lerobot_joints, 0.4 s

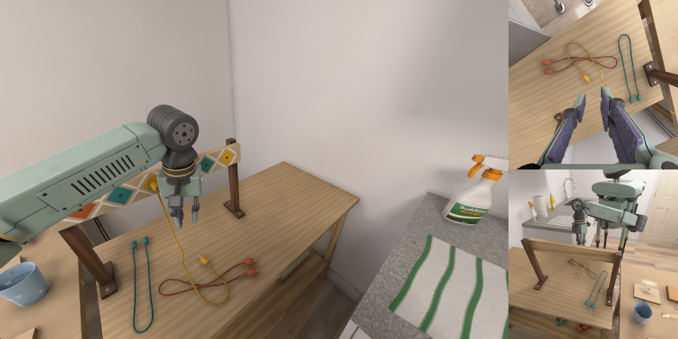R joints -57 108 65 116 70 103 130, 632 -25 1006, 12 6 -99, 25 96 9, 25. Torso joints 607. Base. Camera 238 -37 1360, 78 -35 -51, -41 -91 0
{"j1.pos": -57.1, "j2.pos": 108.4, "j3.pos": 64.9, "j4.pos": 116.0, "j5.pos": 69.5, "j6.pos": 103.3, "j7.pos": 130.3, "grip.pos": 21, "t1.pos": 606.8, "forward.pos": 0.0, "left.pos": 0.0, "turn_left.pos": 0.0}

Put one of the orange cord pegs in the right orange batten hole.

{"j1.pos": -45.2, "j2.pos": 104.0, "j3.pos": 74.4, "j4.pos": 123.8, "j5.pos": 77.3, "j6.pos": 101.2, "j7.pos": 149.1, "grip.pos": 21, "t1.pos": 605.9, "forward.pos": -0.1, "left.pos": 0.0, "turn_left.pos": 0.0}
